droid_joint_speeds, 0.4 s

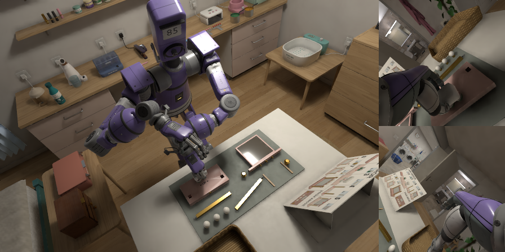R joints 91 65 -40 130 59 -72 29, 505 -193 409, 49 0 -87, 78 45 44, 96, tips 15 -12 123, 21 106 124, 4 106 125, -13 107 122. L joints 90 -9 -94 88 31 -101 86, 430 -155 99, 2 21 -98, -100 7 0, 33, tips 14 -22 124, 24 -69 125, 6 -70 125, -10 -43 56. Torso joints 459. Base. Camera 935 -371 1087, -60 26 -75, 55 82 -15

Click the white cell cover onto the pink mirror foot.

[0.00, 0.00, 0.00, 0.00, 0.00, 0.00, 0.00, 0.00, 0.000, 0.000, 0.000, 0.000, 0.000, 0.000, 0.000, 0.000, 0.000, 0.000, 0.000, 0.000, -0.04, -0.01, -0.03, -0.06, -0.05, 0.04, 0.04, 0.82, 0.000, 0.000, 0.000, 0.000, 0.000, 0.000, 0.000, 0.000, 0.000, 0.000, 0.000, 0.000, 0.000, 0.000, 0.000, 0.000]
